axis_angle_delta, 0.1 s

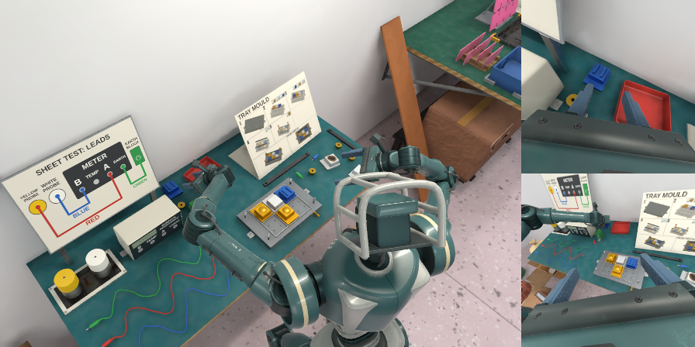R 356 -96 372, 52 66 -54, 78 -63 -1, 110. L 682 332 102, 61 47 -64, 62 -79 0, 53. Base. Camera -323 498 1362, 58 -26 -77, -37 -93 4

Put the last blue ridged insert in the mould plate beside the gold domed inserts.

right position: 0.0 0.0 0.0
left position: 2.5 3.5 -1.4; rotation: 0.05 -0.24 0.97 1.6
base: 0.0 0.0 0.0
